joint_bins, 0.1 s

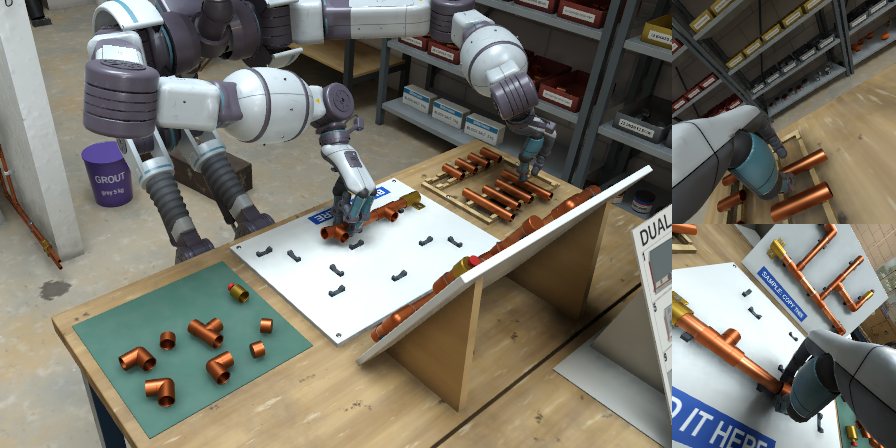R joints 140 28 -108 121 58 -92 94, 678 -23 839, 0 -26 -97, 100 -6 2, 9, tips 21 37 153, 23 78 154, 9 55 79. L joints 135 54 -102 90 65 -108 125, 804 464 857, 0 0 -100, 4 -100 0, 14, tips 21 -34 153, 23 -82 155, 8 -54 93. Torso joints 273. Base. Camera 1481 -784 1607, -61 55 -57, 65 76 4

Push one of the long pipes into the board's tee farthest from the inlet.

128 128 128 128 128 128 128 0 128 128 128 128 128 128 128 128 128 127 128 127 128 128 130 129 31 128 128 128 128 128 128 128 128 128 128 128 128 128
